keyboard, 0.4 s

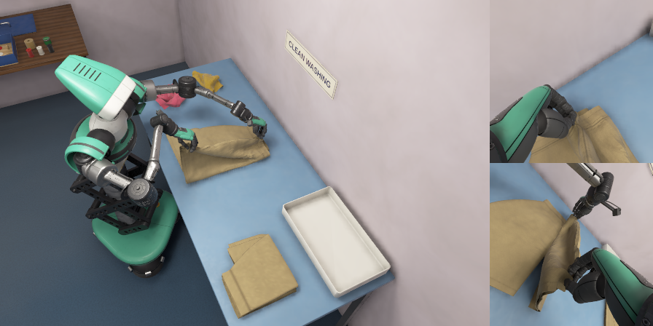R -238 1316 1167, 6 98 -16, 92 1 38, 0, tips 19 46 121, 22 62 126, 4 58 125, -12 53 122, -27 55 110. L 107 1408 1329, 6 99 -16, -92 -1 -39, 0, tips 14 -52 119, 17 -57 125, 3 -55 124, -12 -52 122, -28 -53 109. Base. Camera 2320, 2 77 63, 100 -2 0

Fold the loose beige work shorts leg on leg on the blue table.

B -52 81 -3.2
